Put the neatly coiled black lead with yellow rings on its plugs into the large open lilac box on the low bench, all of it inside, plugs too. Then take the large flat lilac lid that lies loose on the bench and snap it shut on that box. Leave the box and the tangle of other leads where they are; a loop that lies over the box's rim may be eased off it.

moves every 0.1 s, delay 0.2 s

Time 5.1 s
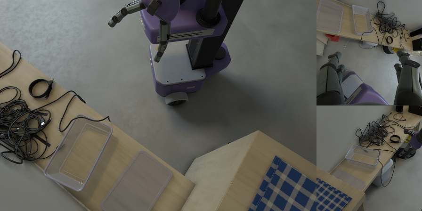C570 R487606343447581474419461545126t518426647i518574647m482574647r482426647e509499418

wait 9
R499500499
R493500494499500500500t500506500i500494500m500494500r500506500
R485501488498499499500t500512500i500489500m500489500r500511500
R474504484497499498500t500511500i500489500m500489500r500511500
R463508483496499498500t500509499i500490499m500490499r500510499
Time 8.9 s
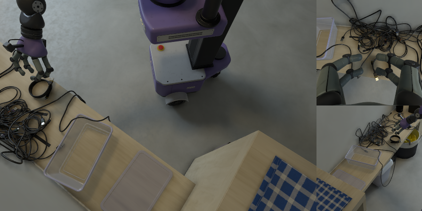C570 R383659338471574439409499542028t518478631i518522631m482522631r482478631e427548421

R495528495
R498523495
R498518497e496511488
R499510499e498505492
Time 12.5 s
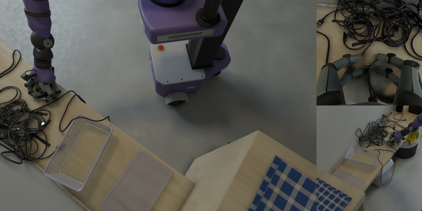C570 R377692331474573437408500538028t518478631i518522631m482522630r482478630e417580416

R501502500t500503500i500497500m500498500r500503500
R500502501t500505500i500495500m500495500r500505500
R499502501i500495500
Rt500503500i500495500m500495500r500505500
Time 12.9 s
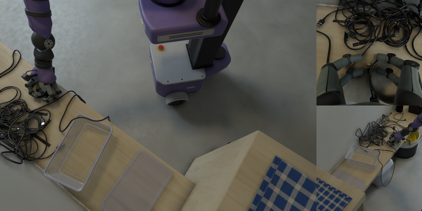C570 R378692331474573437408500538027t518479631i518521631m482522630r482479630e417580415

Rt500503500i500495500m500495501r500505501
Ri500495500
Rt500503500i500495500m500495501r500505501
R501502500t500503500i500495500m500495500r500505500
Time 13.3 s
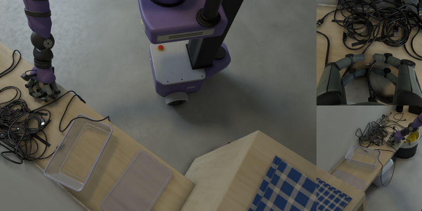C570 R377692331474573437408500538015t518484631i518515631m482517630r482484630e417580416

R502502500t500504500i500495500m500495500r500505500
Rt500504500i500495500m500495500r500501500
Rt500504500i500495500m500500499
Rt500504500i500495500m500500499
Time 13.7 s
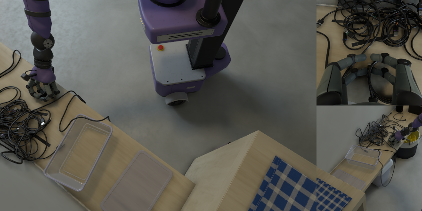C570 R378692331474573437408500538004t518489631i518509631m482513631r482489631e417580415

R501502500t500504500i500494500m500501500
Rt500505499
Rt500505499i500495499
Rt500506498
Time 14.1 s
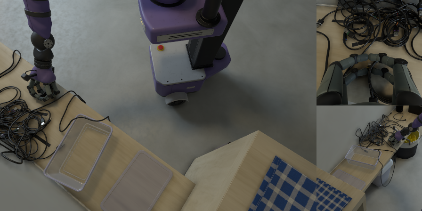C570 R378692331474573437408500538000t518492632i518505632m482513630r482489630e417580415

Rt500506498
Rt500507498
Rt500505495i500491493m500495497r500506497
R501500500t500509492i500483488m500487493r500513493
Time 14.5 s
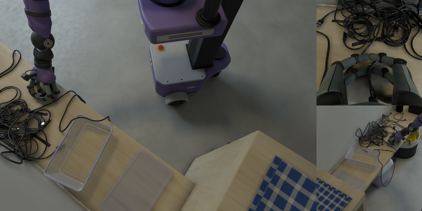C570 R378692331474573437408500538000t518494633i518505633m482513630r482489631e417580416

R501493500t500514487i500476480m500480487r500520487
R501484500t500516487i500475480m500479486r500521485
R500476499500501501500t500516488r500521486
R501472498500502501500t500515489
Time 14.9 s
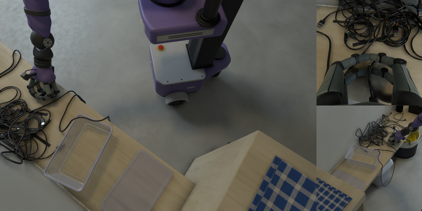C570 R378690331474573437408500538000t518495631i518504632m482512630r482490630e417579416

R502465497500504500500
R503458497500507500500
R503453496500508500500
R504453494500509500500
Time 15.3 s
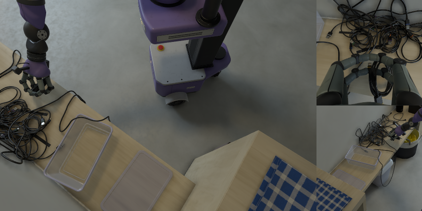C570 R379673330470573439410500544000t518495631i518504632m482512630r482490630e422560411

R509455488500510500500
R515458481500512500500
R523467473501515500500
R526476468501516500500
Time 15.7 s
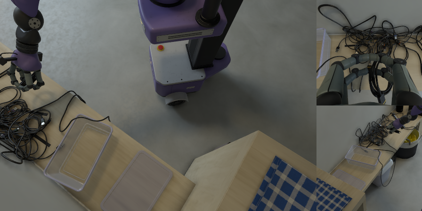C570 R383654325461573444418500558000t518495631i518504632m482512630r482490630e435540399

R527484465500516500500
R527491466500516500500
R528495466501516500500
R527496467501515501500
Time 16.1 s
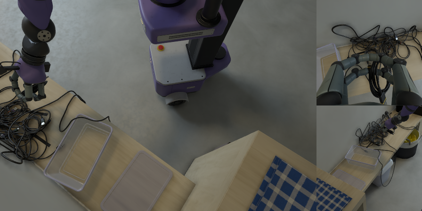C570 R394646311449573455434501576000t518495631i518504632m482512630r482490630e458531372

R527497468501514501500
R527498469501513500500
R527498468501512500500
R526497467500511500500e586550456
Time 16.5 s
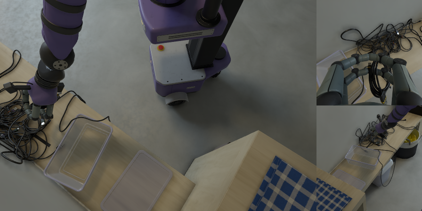C570 R404645299441573466451500587000t518495631i518504632m482512630r482490630e480534355

R527496465500510501500e576556467
R525498468500508501500e559555478
R522501472500505501500e539545487
R518504477500503501500e524532493
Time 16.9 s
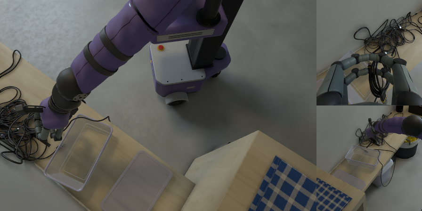C570 R417644283436574477466500594000t518495631i518504632m482512630r482490630e520559336

R515504482
R511503487
R504501494
hold
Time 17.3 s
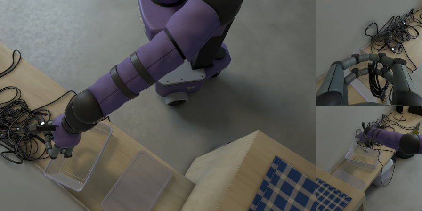C570 R424645275435573479469500595000t518495631i518504632m482512630r482490630e528569334

hold
hold
R500500500
hold
